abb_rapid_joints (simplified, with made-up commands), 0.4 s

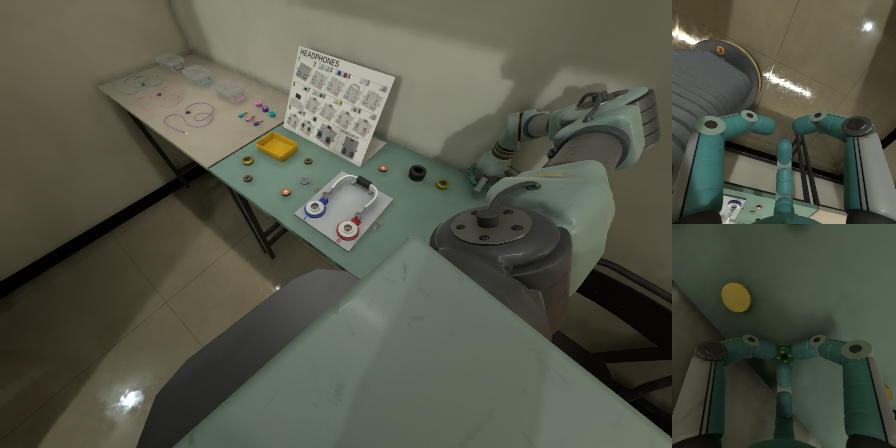R joints 54 94 -102 53 -73 64 69, 167 -793 -1, 0 -3 -100, 74 67 -2, 19, tips 0 -18 132, 16 9 132, -15 9 132. L joints 74 80 -60 134 -127 127 74, 314 369 200, 0 0 -100, 43 91 0, 22, tips 0 19 133, 17 -10 132, -17 -9 133. Torso joints 361. Base. Head -41 55. Camera 77 -48 584, 43 -37 -82, -66 -75 0
T_ROB_R: MoveAbsJ [54.4,94.3,-101.8,53.4,-73.2,63.7,69.1], v10, fine, tool0;
T_ROB_R: g_MoveTo 19.3;
T_ROB_R: Set_thumb [0.0,-17.7,132.4];
T_ROB_R: Set_index [15.6,8.9,132.0];
T_ROB_R: Set_middle [-14.8,8.9,132.4];
T_ROB_L: MoveAbsJ [74.1,80.0,-60.3,134.2,-127.5,127.5,73.7], v10, fine, tool0;
T_ROB_L: g_MoveTo 22.2;
T_ROB_L: Set_thumb [0.0,19.1,132.6];
T_ROB_L: Set_index [16.7,-9.5,132.4];
T_ROB_L: Set_middle [-16.7,-9.3,132.9];
Set_torso [361.0];
Set_base [0.0,0.0,0.0];
Set_head [-41.2,55.4];

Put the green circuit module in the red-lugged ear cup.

T_ROB_R: MoveAbsJ [54.3,94.1,-102.0,53.3,-73.0,63.5,69.1], v10, fine, tool0;
T_ROB_R: g_MoveTo 3.5;
T_ROB_R: Set_thumb [0.0,-14.0,130.4];
T_ROB_R: Set_index [10.6,5.6,129.1];
T_ROB_R: Set_middle [-9.6,5.8,129.4];
T_ROB_L: MoveAbsJ [74.2,80.0,-60.3,134.2,-127.5,127.6,73.7], v10, fine, tool0;
T_ROB_L: g_MoveTo 22.4;
T_ROB_L: Set_thumb [0.0,18.1,132.7];
T_ROB_L: Set_index [16.8,-9.6,132.4];
T_ROB_L: Set_middle [-16.4,-9.1,132.8];
Set_base [-0.1,0.0,0.0];
Set_head [-41.0,55.4];
